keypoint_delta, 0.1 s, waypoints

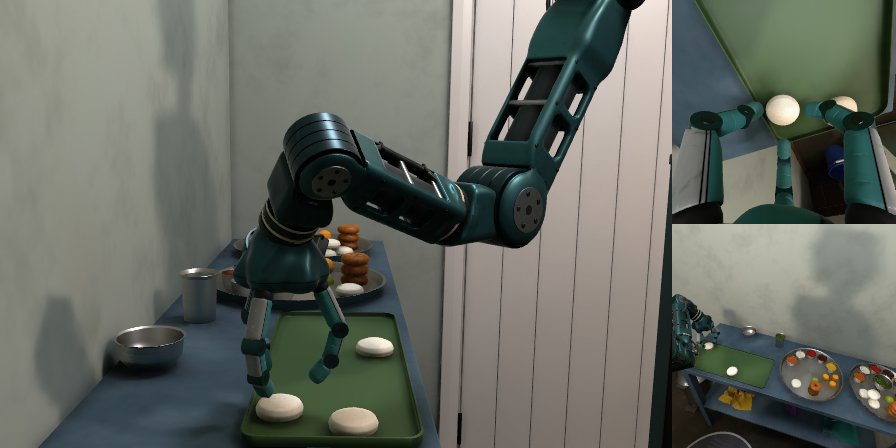R -56 268 717, 0 100 0, 60 0 -80, 56, tips 0 -36 152, 32 18 152, -32 18 153. Base. Camera 323, 0 15 99, 100 -1 0

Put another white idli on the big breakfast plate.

R500500500502500497497500504t500500500i500500500m500500500 B501500500
